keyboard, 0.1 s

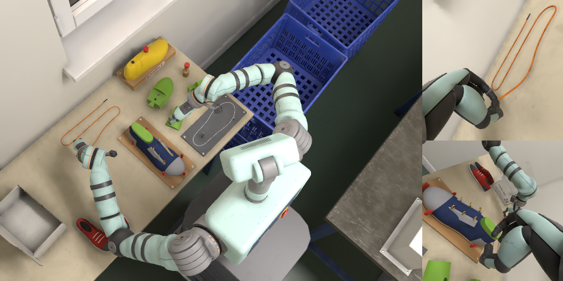R 59 1468 643, -21 96 16, -76 -6 -64, 8, tips 14 25 90, 15 54 92, 5 36 62. L -281 1576 531, -15 99 -6, 59 4 -81, 0, tips 15 -32 91, 16 -42 92, 5 -38 52. Base. Camera 2436, 12 93 36, 99 -12 0

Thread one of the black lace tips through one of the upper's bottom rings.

L> d19 r6 s9 e6 j2 thumb 0 -2 -1 index 0 2 -1
